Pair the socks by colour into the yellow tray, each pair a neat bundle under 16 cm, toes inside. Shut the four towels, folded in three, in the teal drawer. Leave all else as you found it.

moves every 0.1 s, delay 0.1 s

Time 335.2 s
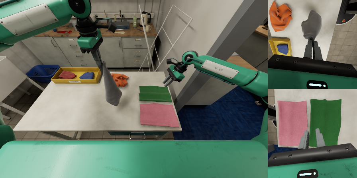C552 R552620352455588488483505598020e641570293 L457568342499600500483500402004e374534309 E500552

R481497500497497509500 L501499499500517500500
R481497500497496510500 L501499499500518499500
R482497499497496510500 L501499499500518499500e502502502
R482497499496496510500 L501499499500518500500
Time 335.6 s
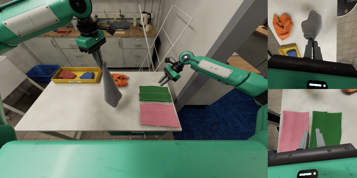C552 R543619352443580481477506597020e638574295 L458568342500600500457500410004e374535310 E500552

R482497500496496510500 L501499498501518500500
R482498500497496510500e489508510 L501500499501518500500
R482497500497496509500 L501500499500517500500e502495500
R482496500496496509500 L501499499500517500500e500489497
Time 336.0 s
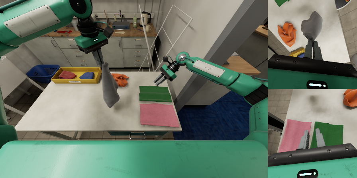C552 R536619353433570473470507595020e634578299 L458568342500600500434500425004e375535310 E500552

R482497500496497510500 L501498499500518500500
R482497499497497510500 L501499498500518500500
R483497500497496510500 L501500499500518500500
R482497500496496510500 L501499499500518500500
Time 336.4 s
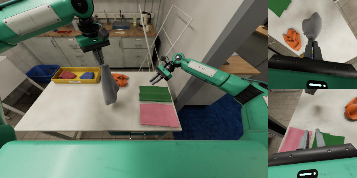C552 R528617353426557466463508593020e629584302 L459568342500600500416500446004e375534310 E500552

R482497500496496510500 L501499499500518500500e502501502
R483497499497496509500 L501499499500517500500
R484497498497497509500 L501499499500517500500
R485498497497498508500 L502499499500518500500
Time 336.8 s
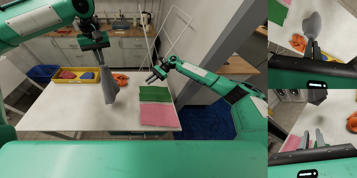C552 R520616354420544458457507590020e623590305 L459568342500600500405500470004e376535311 E500552

R486498497497498507500 L502499499500518500500
R486498497497498507500 L501499498500518500500e501494499
R486499496497498507500 L501499498500518500500e500489497
R486498495498499507500 L501499498500517500500
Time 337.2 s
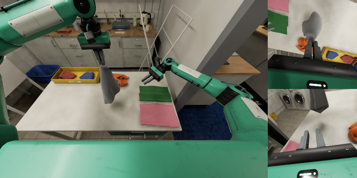C552 R514616353417532454453506588020e618595307 L460568342499600500400499498004e376533310 E500552

R486498496498499507500 L502499499500517500500
R486499497497498507500 L502499500500518500500e502501502
R486498496497498507500 L501499500500518499500
R486499495497499506500 L501499499500518499500
